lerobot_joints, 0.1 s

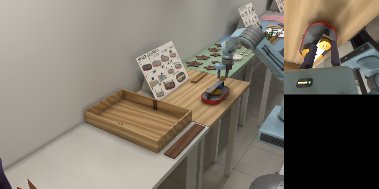R joints -39 43 -70 114 28 70 148, 499 -73 957, 0 0 -100, -67 -74 0, 40. Torso joints 488. Base. Camera -121 1568 1702, 56 -70 -46, -79 -61 -4
{"j1.pos": -38.5, "j2.pos": 42.5, "j3.pos": -70.2, "j4.pos": 113.7, "j5.pos": 28.4, "j6.pos": 70.0, "j7.pos": 148.2, "grip.pos": 56, "t1.pos": 488.3, "forward.pos": 0.0, "left.pos": 0.0, "turn_left.pos": 0.0}

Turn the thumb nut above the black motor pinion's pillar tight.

{"j1.pos": -36.7, "j2.pos": 40.4, "j3.pos": -66.6, "j4.pos": 113.0, "j5.pos": 26.5, "j6.pos": 67.6, "j7.pos": 139.6, "grip.pos": 56, "t1.pos": 488.2, "forward.pos": 0.0, "left.pos": 0.2, "turn_left.pos": 0.0}
